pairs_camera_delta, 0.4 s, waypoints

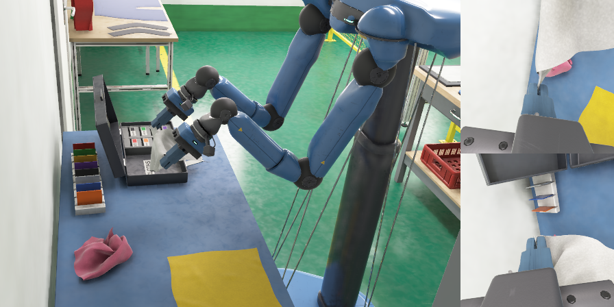R -237 -94 1744, -74 64 19, 63 58 52, 2. L -183 26 1543, -74 64 18, 63 58 52, 2. Base. Camera 1102, 8 -86 -50

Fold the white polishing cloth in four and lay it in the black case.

R: position x=+18 y=-11 z=-1 rotation rx=+0.0 ry=+0.1 rz=-0.1 grip=+1 | L: position x=+18 y=-10 z=-3 rotation rx=+0.1 ry=+0.0 rz=+0.1 grip=+1 | base forward=+3 left=+0 turn_left=+0.0
